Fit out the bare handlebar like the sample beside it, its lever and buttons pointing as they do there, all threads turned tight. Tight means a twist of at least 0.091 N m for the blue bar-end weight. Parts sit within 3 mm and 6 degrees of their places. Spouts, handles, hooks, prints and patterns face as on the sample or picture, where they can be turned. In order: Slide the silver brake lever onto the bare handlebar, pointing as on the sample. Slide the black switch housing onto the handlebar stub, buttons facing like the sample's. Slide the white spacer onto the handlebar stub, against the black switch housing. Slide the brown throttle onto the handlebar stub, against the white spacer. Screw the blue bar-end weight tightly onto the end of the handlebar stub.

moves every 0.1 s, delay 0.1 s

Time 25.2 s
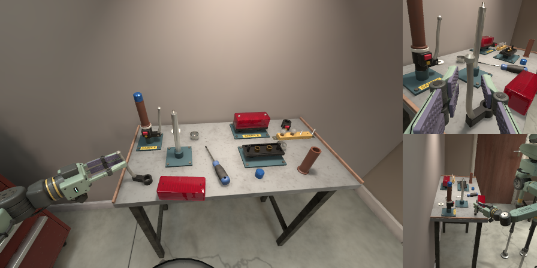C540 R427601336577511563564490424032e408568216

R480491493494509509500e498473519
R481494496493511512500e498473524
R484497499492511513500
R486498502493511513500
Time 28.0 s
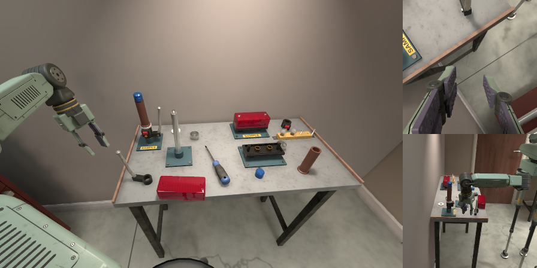C540 R406602356525596486447501415038e414546277

R518501505498518495500
R518501503497517494500
R519501501496517494500
R519500500496517494500
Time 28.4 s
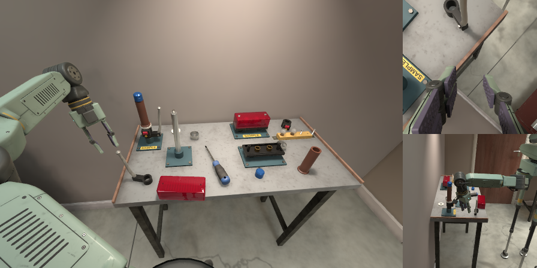C540 R413602357527593475427504432038e416549284

R520501500496517494500
R520501500495517494500
R520500499494517494500
R519500499494516495500e512497518
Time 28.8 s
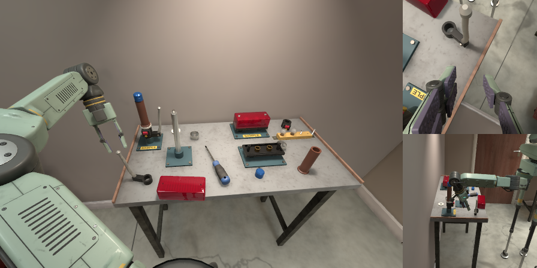C540 R422602357528588461412507453038e419552292

R516501500495515496503e515489516
R513500500496512497500e514488514
R509500500497508498500e510492509
Re506495504
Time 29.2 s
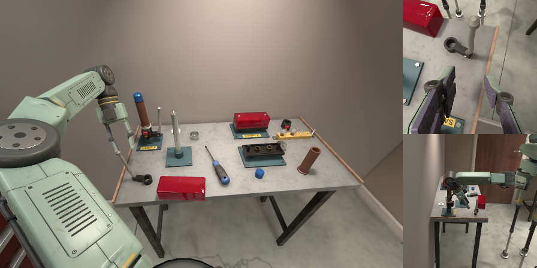C540 R428603357524584451405509469041e425548297

R501500500
hold
hold
R502503494
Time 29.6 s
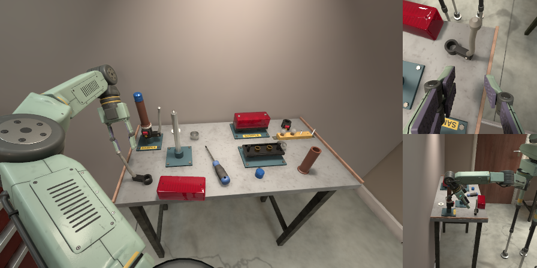C540 R428602357524584451405509469041e425547298

R504506487500500500494
R506509479
R508512474501499500484
R508513473
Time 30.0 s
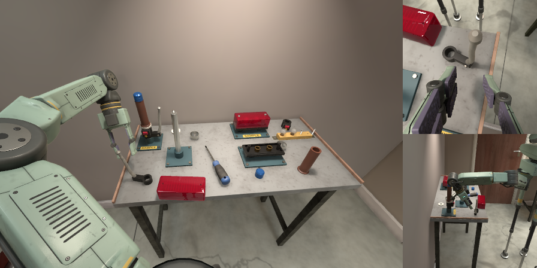C540 R431606349523584451405509469030e421545289

R508512475
R506509480
R504507486
R502504493
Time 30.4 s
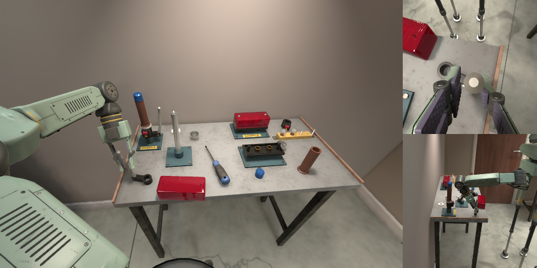C540 R433610340524584452405509469025e417543281

R501502497
hold
hold
R500500500499500500482
hold
